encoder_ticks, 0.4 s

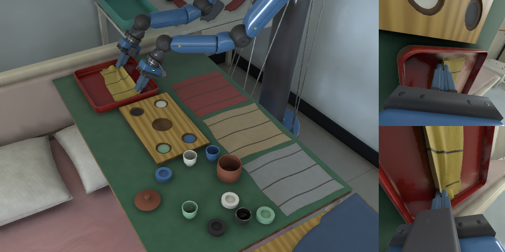R joints -3 21 75 0 -61 -89, 691 -186 28, 57 3 -82, 82 3 57, 4. L joints -23 27 66 -16 -61 -62, 683 17 28, 58 1 -82, 82 3 58, 3. Torso joints 637. Base. Camera 1183 1352 1097, -36 -64 -67, -88 48 2
2015,2287,2899,2045,1353,1033,4,1787,2354,2794,1868,1357,1348,3,637,0,0,2048

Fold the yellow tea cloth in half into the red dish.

2016,2279,2922,2046,1337,1032,29,1786,2345,2820,1871,1339,1344,29,637,0,0,2048
